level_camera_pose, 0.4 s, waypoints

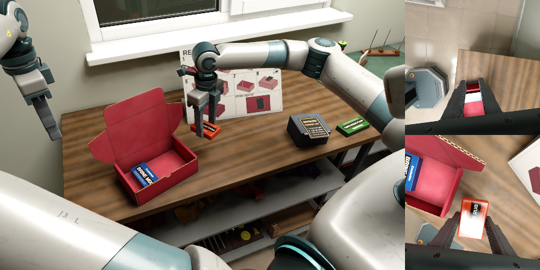R 10 622 730, 1 100 0, 61 0 79, 58. L -361 440 510, 0 100 0, -62 0 79, 30. Base. Camera 751, 0 67 74, 100 0 0
R502656432501600500561500579058 L410610377500600500438500579030 B500500500

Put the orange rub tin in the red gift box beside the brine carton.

R469661415500600500579500562055
